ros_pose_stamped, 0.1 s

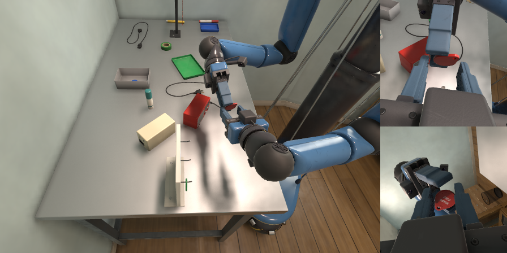R 416 -93 200, 33 91 -26, -23 -19 -96, 32. L 415 -66 192, -33 -88 -35, -94 35 0, 43. Base. Camera 738 192 615, -35 -51 -79, -85 53 4
right_pose: {position: {x: 0.4159, y: -0.0926, z: 0.2002}, orientation: {x: -0.768, y: 0.196, z: -0.061, w: 0.606}}
right_gripper: {position: 0.0320}
left_pose: {position: {x: 0.4155, y: -0.0659, z: 0.1924}, orientation: {x: 0.469, y: -0.674, z: 0.324, w: 0.470}}
left_gripper: {position: 0.0434}
base: {forward: 0.0000, left: 0.0000, turn_left: 0.000}

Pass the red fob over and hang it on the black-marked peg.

right_pose: {position: {x: 0.4157, y: -0.0926, z: 0.2001}, orientation: {x: -0.768, y: 0.195, z: -0.062, w: 0.606}}
right_gripper: {position: 0.0287}
left_pose: {position: {x: 0.4129, y: -0.0717, z: 0.1941}, orientation: {x: 0.469, y: -0.674, z: 0.324, w: 0.470}}
base: {forward: 0.0000, left: -0.0001, turn_left: 0.000}
